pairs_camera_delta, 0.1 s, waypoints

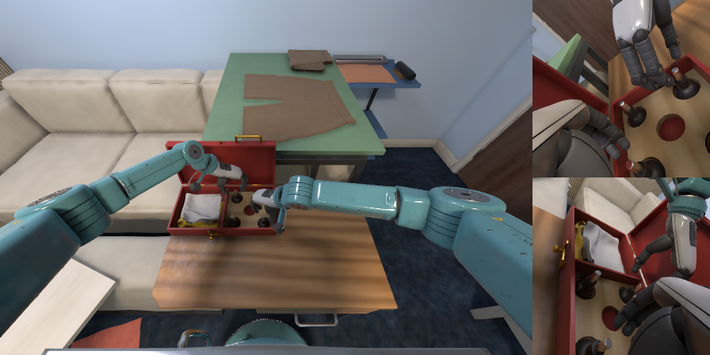R -7 119 646, 0 64 77, -77 -49 41, 40, tips 15 19 124, 21 74 125, 4 74 125. L -116 44 711, 0 64 76, -95 24 -20, 43, tips 15 -16 124, 22 -74 125, 4 -74 126. Base. Head 0 50. Camera 1350, 0 -64 -77

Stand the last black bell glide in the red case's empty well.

R: position x=+54 y=-34 z=-17 rotation rx=-0.1 ry=+0.0 rz=+0.2 grip=+1 thumb thumb_x=+0 thumb_y=-1 thumb_z=+0 index index_x=+0 index_y=+0 index_z=+0 middle middle_x=+0 middle_y=+0 middle_z=+0 | L: position x=-17 y=-9 z=-49 rotation rx=+0.3 ry=+0.0 rz=-0.7 grip=-2 thumb thumb_x=+0 thumb_y=-2 thumb_z=+0 index index_x=+0 index_y=-1 index_z=+0 middle middle_x=+0 middle_y=+0 middle_z=+0 | base forward=+0 left=-1 turn_left=+0.0 | head pan=+0.2 tilt=+0.0
